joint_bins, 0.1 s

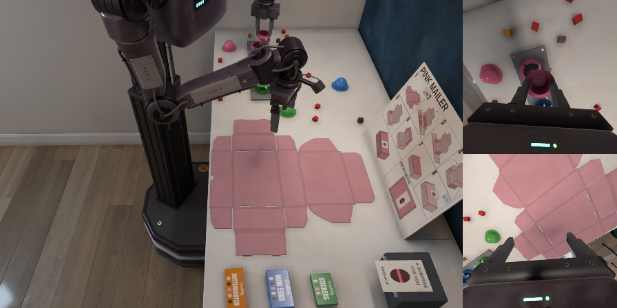R joints 3 -2 -36 110 0 -113 37, 375 2 984, 0 0 -100, 0 -100 0, 110. L joints 45 119 -119 112 -19 0 -3, 56 537 898, 0 0 -100, 98 19 0, 44. Torso joints 866. Base. Camera 630 -743 1698, -33 57 -75, 87 49 -1

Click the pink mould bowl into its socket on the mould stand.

128 128 128 128 128 128 128 255 129 125 123 125 132 128 128 90 128 128 128 128
